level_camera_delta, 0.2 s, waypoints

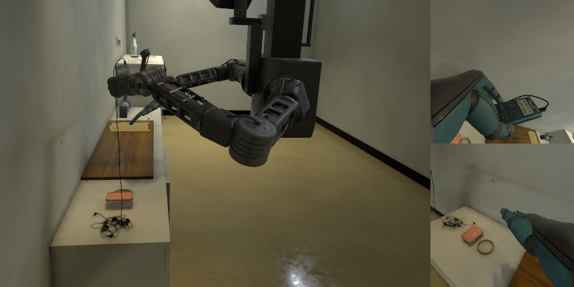R -261 437 1775, 18 90 -39, -90 0 -43, 29, tips 55 104 74, 27 144 96, 4 154 102, -18 145 97. L -291 180 1303, -6 11 99, 97 -22 9, 25, tips 15 -20 124, 14 -75 125, 6 -45 63, -10 -43 55. Base. Camera 715, 1 28 96, 100 -4 0

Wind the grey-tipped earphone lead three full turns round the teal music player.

R500500500500500500499t500500500i500500501m500500500r500500500 L487495501475486516485t502474493i504528492m500500500r500501501 B500500500
